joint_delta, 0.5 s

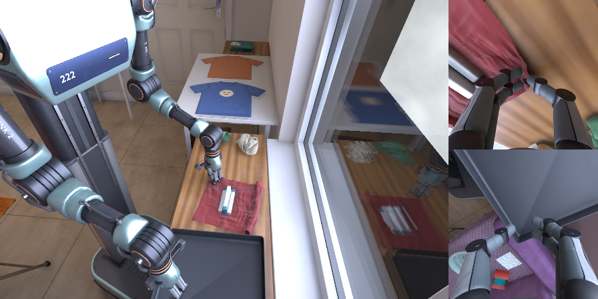R joints 2 -4 88 -3 -90 1, 424 -214 117, 0 0 -100, 100 -2 0, 26, tips 0 -22 145, 12 21 147, -12 21 147. L joints -17 4 87 4 -69 -27, 296 260 17, 2 -1 -100, -89 45 -2, 5, tips 0 14 145, 12 -9 146, -12 -6 147. Torso joints 873. Base. Camera 674 -385 846, -34 67 -66, 89 46 1

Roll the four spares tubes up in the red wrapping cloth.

R500499500499500500501t500500500i500500500m500500500 L501500494503507499495t500491498i500508499m500509498 B500500500
